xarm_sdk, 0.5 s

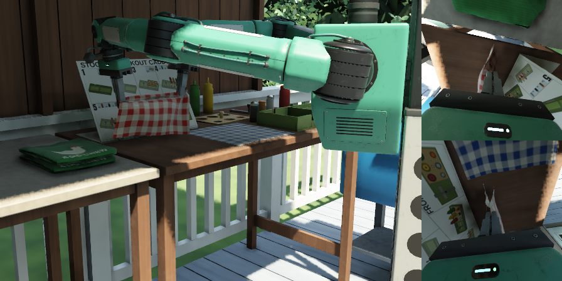R 650 -207 963, 7 16 -99, -90 44 0, 2. L 756 6 962, -7 -16 -98, 91 -41 0, 2. Base. Camera -21 1263 1142, 35 -91 -21, -93 -36 0
right.set_servo_cartesian([649.6, -207.0, 962.9, 179.8, 9.9, -116.3])
right.set_gripper_position(15)
left.set_servo_cartesian([756.0, 6.1, 962.5, -179.9, 10.0, 66.0])
left.set_gripper_position(16)
base.move(0.0, 0.0, 0.0)

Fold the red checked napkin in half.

right.set_servo_cartesian([594.1, -179.8, 907.6, 179.9, 9.8, -116.2])
right.set_gripper_position(0)
left.set_servo_cartesian([693.3, 37.0, 900.8, -179.9, 9.9, 66.0])
left.set_gripper_position(7)
base.move(-0.1, -0.2, 0.0)
